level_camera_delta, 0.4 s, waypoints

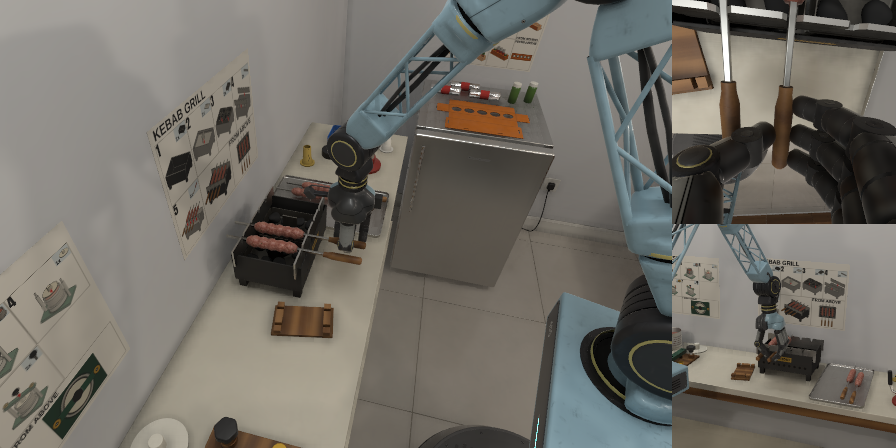R 60 667 699, 3 99 10, 19 -10 98, 12, tips 0 -20 175, 30 15 179, 0 15 178, -30 14 177. Base. Camera 1658, 3 66 75, 100 -4 0

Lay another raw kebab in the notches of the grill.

R500500500500499501502t500499500i500501500m500501500r500501500 B499500500
